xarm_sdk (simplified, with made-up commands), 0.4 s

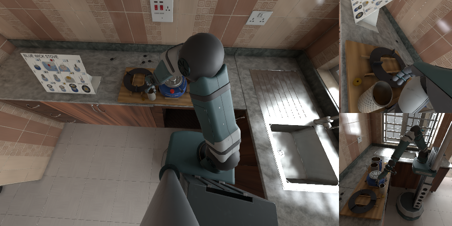R 443 409 157, 0 0 -100, 70 71 0, 74, tips 15 2 124, 24 91 126, 7 91 125. Base. Head 12 67. Camera -3 185 831, 38 8 -92, 20 -98 0
arm.set_servo_cartesian([442.7, 408.9, 156.7, 180.0, 0.0, 135.4])
arm.set_gripper_position(655)
arm.move_thumb(14.9, 2.1, 123.9)
arm.move_index(23.8, 90.9, 125.6)
arm.move_middle(6.5, 91.1, 125.5)
base.move(0.0, 0.0, 0.0)
head.move(11.7, 67.1)

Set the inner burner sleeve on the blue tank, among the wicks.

arm.set_servo_cartesian([440.5, 412.1, 148.4, 179.9, -0.1, 135.6])
arm.set_gripper_position(659)
arm.move_thumb(14.8, 1.2, 124.5)
arm.move_index(23.8, 91.1, 125.6)
arm.move_middle(6.5, 91.0, 125.4)
base.move(0.1, 0.0, 0.0)
